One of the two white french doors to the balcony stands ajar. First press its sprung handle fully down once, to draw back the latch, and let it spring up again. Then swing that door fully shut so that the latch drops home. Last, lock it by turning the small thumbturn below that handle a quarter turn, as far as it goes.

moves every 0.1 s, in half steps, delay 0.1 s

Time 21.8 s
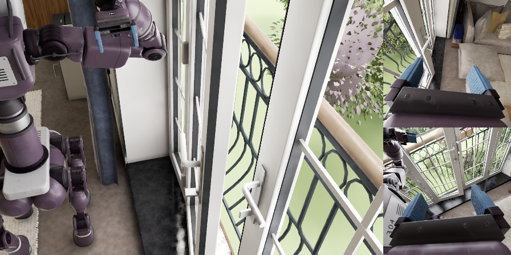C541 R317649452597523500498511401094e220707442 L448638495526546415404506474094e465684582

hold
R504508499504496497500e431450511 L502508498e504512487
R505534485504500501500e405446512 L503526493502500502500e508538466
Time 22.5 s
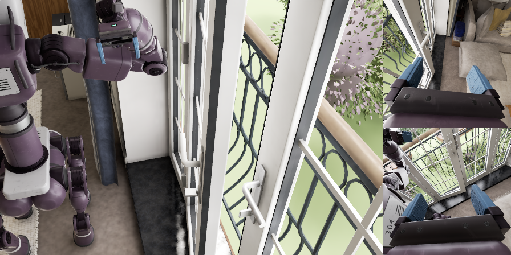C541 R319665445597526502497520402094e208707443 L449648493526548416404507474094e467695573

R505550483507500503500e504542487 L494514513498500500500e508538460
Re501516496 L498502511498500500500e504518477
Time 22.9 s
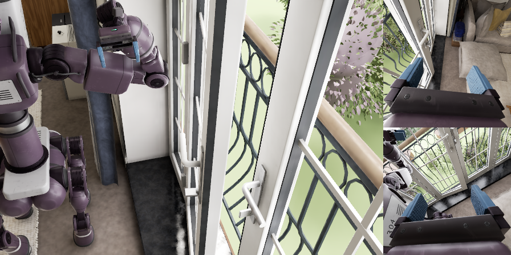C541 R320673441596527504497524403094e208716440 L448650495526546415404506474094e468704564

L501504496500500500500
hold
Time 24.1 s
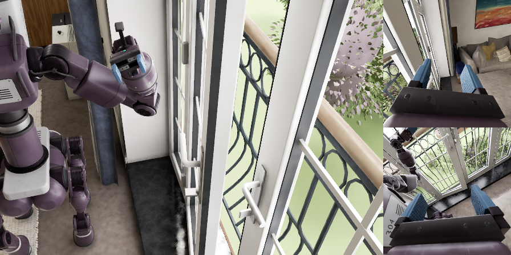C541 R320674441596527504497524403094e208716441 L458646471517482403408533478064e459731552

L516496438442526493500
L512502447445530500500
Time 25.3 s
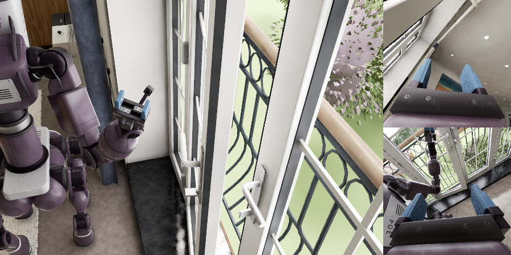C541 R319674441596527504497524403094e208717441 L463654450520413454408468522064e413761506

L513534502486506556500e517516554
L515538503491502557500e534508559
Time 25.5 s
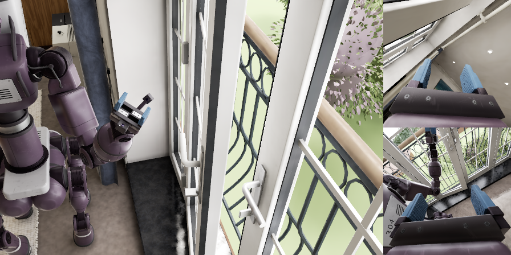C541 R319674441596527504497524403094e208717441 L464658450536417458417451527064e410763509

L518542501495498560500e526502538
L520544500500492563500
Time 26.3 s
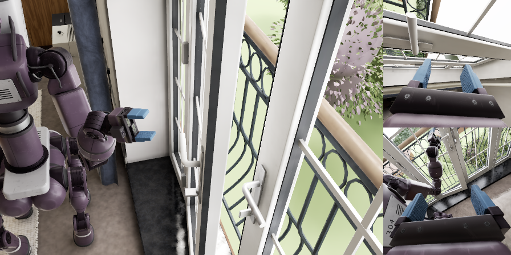C541 R319674441596527504497524403094e208717440 L473675451591473470477404516064e409762504

L531540502515468554500
L529540501514466552500
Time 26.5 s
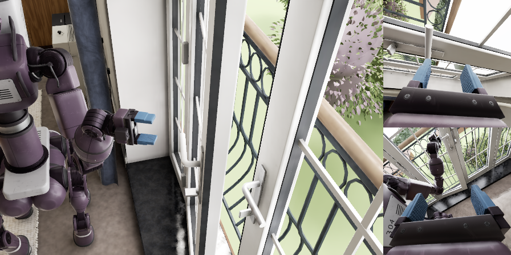C541 R320673442596527504497524403094e208717440 L476680451598494479495401509064e407758495

L527536501513468546500
L518526501509474537500
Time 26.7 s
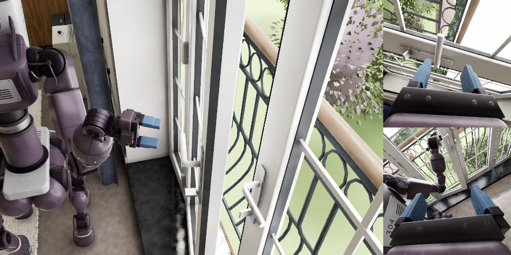C541 R319674441596527504497524403094e208717440 L480685451598517494518402504064e405753487

L513516502507482525500
L506508501
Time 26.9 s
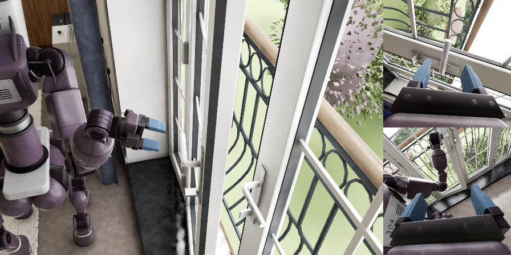C541 R320674441596527504497524403094e208717440 L482687451596529504529404502064e405749481

hold
L500500500500500500500
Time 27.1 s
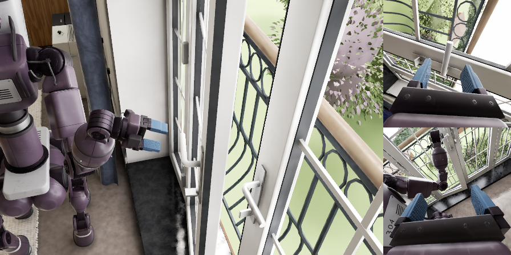C541 R319674441596527504497524403094e208717440 L482688451595532506532405502064e405747479

hold
L504500501500500500484
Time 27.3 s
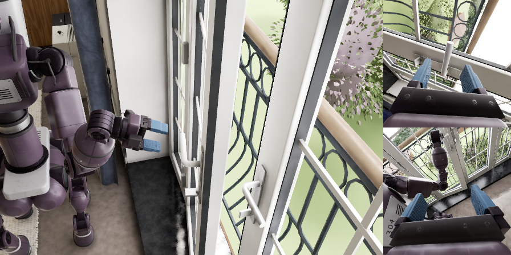C541 R319674441596527504497524403094e208717440 L482688451595532506532405502064e405747479

L523506504
L542512506500500500464
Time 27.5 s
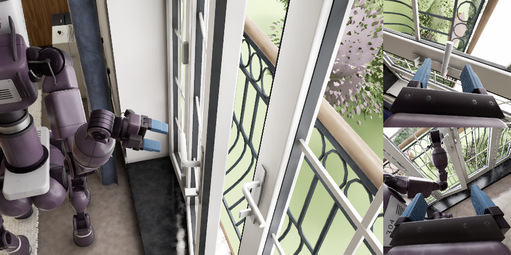C541 R319674441596527504497524403094e208717440 L483688451595532506532405502064e405747479

L560518507
L569520507500500498500
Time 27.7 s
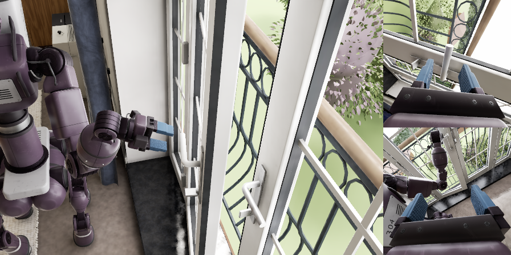C541 R319674441596527504497524403094e208717440 L488690452595532506532405502048e407747480

L569522507
L558522505496500499500
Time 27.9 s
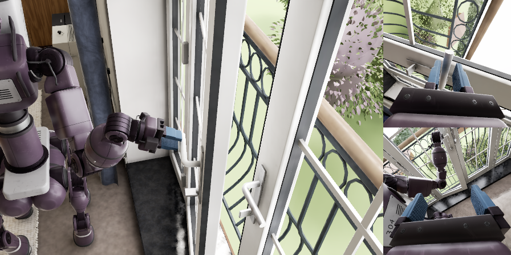C541 R319674441596527504497524403094e208717440 L496692453595531506531405502028e411747482

L535528501484500499500
L511534496469500498500
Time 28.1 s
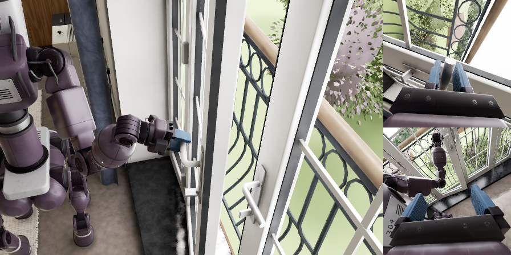C541 R320674441596527504497524403094e208717440 L502694453595531506531405504028e414747483

L500538492461500497500
L500538488460500495500
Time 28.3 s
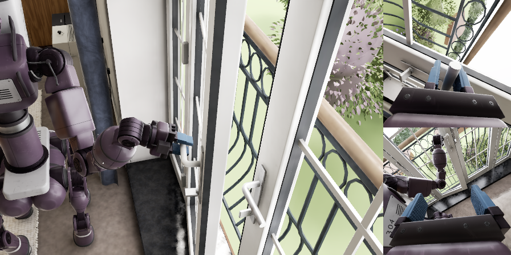C541 R319674442596527504497524403094e208717440 L502698452595531502530406516028e412748484

L499540484461500497500
L500538480459500498500
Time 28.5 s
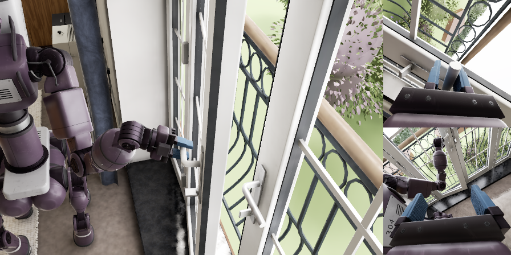C541 R319674442596527504497524403094e208717440 L503701451596529497529409530029e409750485

L500534478458500496500e485520519
L499534476461500497500e492520524
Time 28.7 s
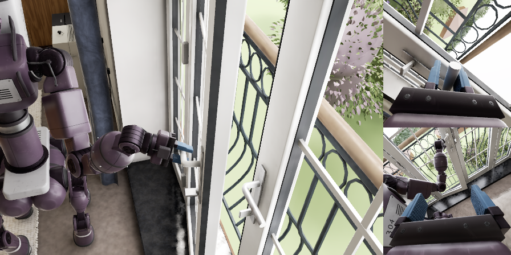C541 R319673442596527504497524403094e208717440 L503705449596528493528414543029e406752485

L501530473465502499500e489516514
L499524476471502497500e492512512
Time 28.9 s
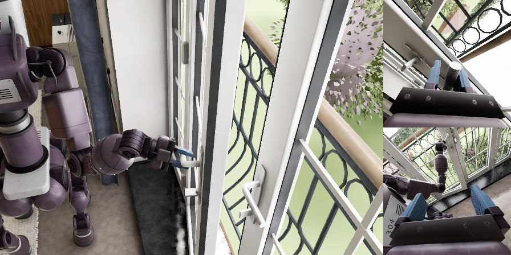C541 R319673442596527504497524403094e208717441 L503708447596526489528421554029e406754488

L499516482482500499500e498508511
L500510490e499502504
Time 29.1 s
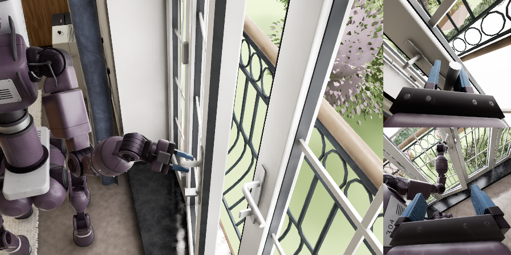C541 R319674442596527504497524403094e208717440 L503710445596523486527426562029e405755489

hold
hold
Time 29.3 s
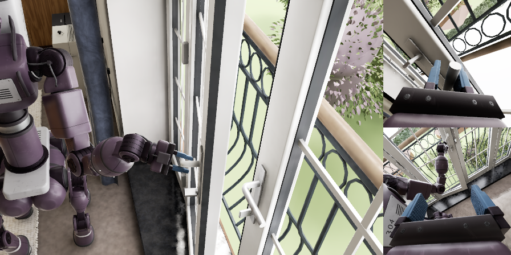C541 R319673442596527504497524403094e208717441 L503710445596524486527427563029e405755490

L499496504516500501500
L499484515531500502500
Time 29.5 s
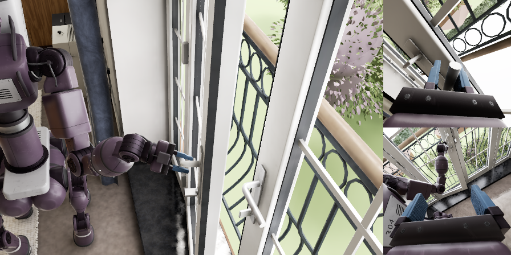C541 R319674442596527504497524403094e208717441 L503710445596524486527426562029e405755490

L498476519540500505500
L498472519540502505500
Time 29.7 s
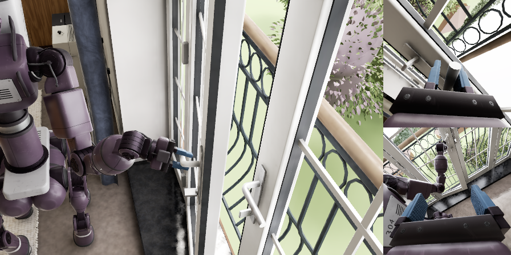C541 R319674442596527504497524403094e208717441 L503707448596526490527419552029e407755490

L499470516540502505500
L499470515539500503500
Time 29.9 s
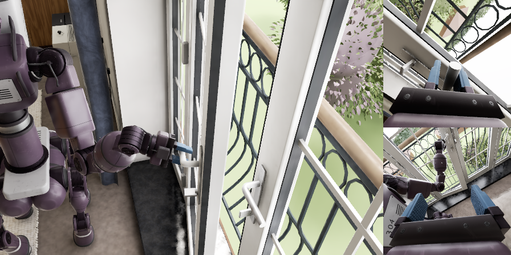C541 R319674442596527504497524403094e208717440 L502704450596528493529413540029e410754490

L500468512539500503500
L500466510539500503500
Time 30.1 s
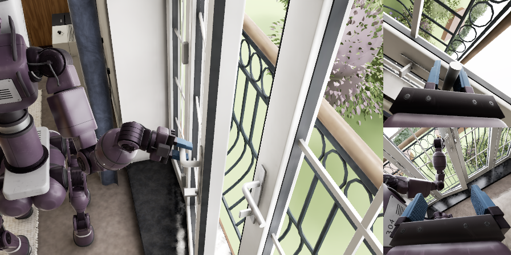C541 R319674442596527504497524403094e208717440 L502701451595530498529408527029e414752490

L500466508537500503500
L499470506533500504500
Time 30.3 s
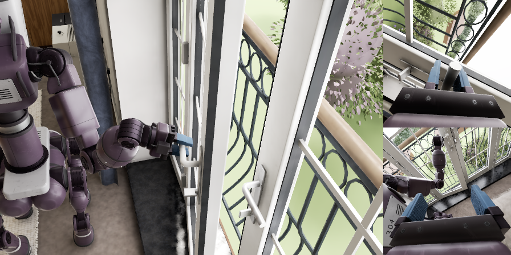C541 R319674441596527504497524403094e208717440 L502697452595530502530406514028e417750490

L499480504521500502500
hold
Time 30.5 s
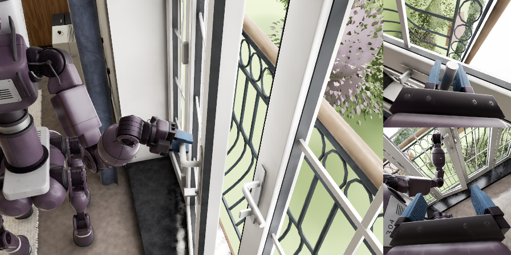C541 R320674441596527504497524403094e208717440 L502694453595531506531405503028e420748489

hold
L500500500500500500472
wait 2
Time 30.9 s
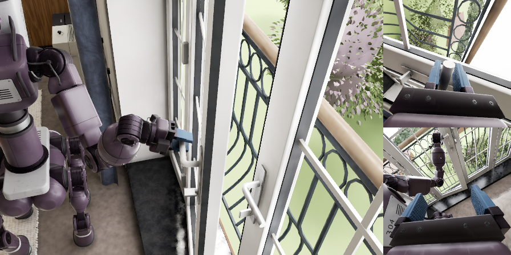C541 R320673441596527504497524403094e208717440 L502694453595531506531405502028e421747489

hold
hold
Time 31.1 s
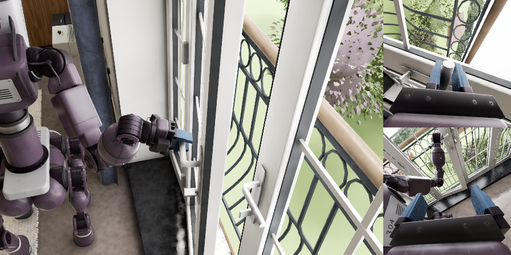C541 R319673441596527504497524403094e208717440 L502694453595531506531405502019e421747489

hold
L502494500500500500500
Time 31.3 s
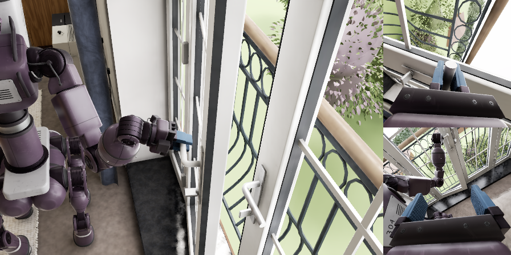C541 R320673441596527504497524403094e208717440 L502694453595531506531405502018e421748489

L514494499500496500500
L533494500500492500500
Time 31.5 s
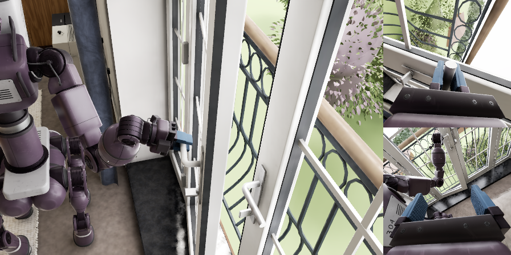C541 R320673442596527504497524403094e208716440 L503694453595531506531405502018e421748489

L556494504500488500500
L573494506500484500500
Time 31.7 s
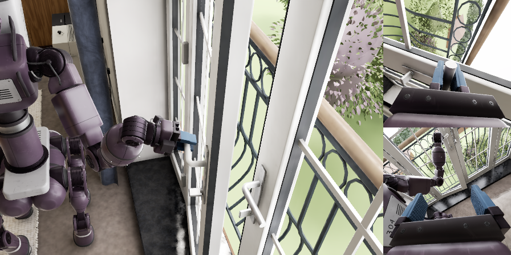C541 R319673442596527504497524403094e208716440 L505694453595531508531405502018e422746489

L577496510500484500500
L573496508500486500500
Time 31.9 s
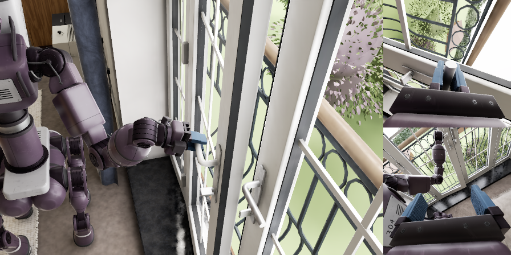C541 R320673442596527504497524403094e208716440 L515694454594531516531405505018e426743488

L556496507500490500500
L540496505500494500500
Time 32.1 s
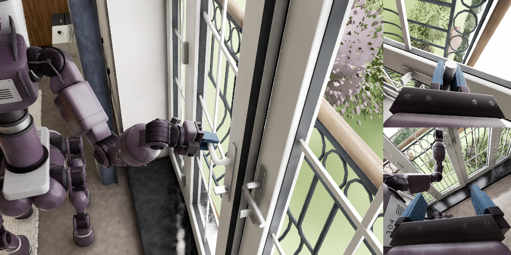C541 R320673442596527504497524403094e208716441 L522694455593531521531405506018e431739488

L525496503500496500500
L518496501500498500500
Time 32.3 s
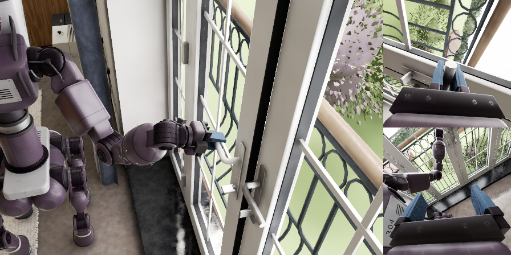C541 R320673442596527504497524403094e208717441 L527694457592531524530405507018e434736488

L518496501500498500500
L518496501500498500500
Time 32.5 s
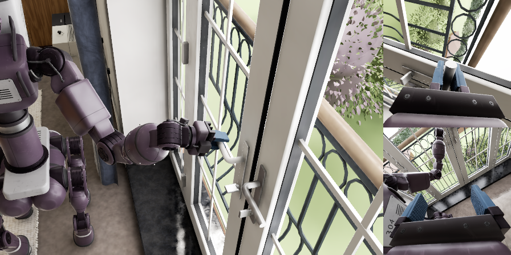C541 R320673442596527504497524403094e208717440 L530694457591531527530405508018e435735488

L510496500
hold
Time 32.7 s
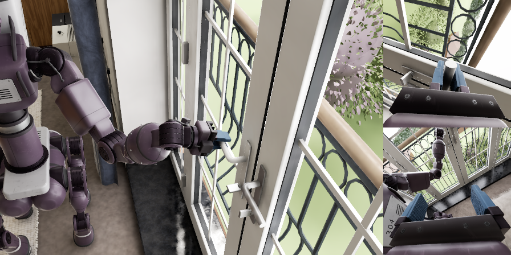C541 R319673442596527504497524403094e208717440 L531694457591531527530405508017e436734488

hold
hold
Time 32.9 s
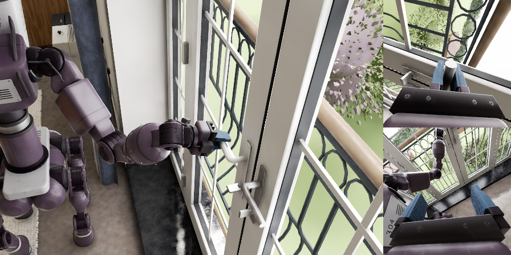C541 R319673442596527504497524403094e208717440 L531694457591531527530405508018e436734488

L510496500500500500513
hold
hold
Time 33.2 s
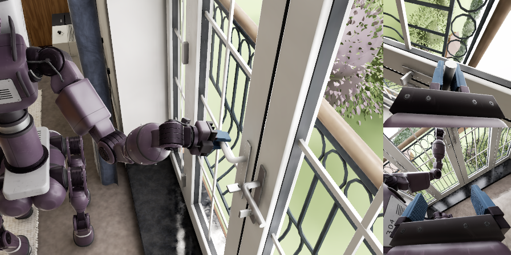C541 R319673442596527504497524403094e208716440 L531694457591531527530405508018e436734488

hold
L495502497500500500510
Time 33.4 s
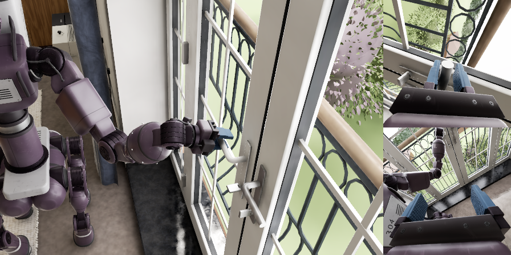C541 R320673442596527504497524403094e208716441 L532693457591531527530405508031e437733488

L476496492
L454492484
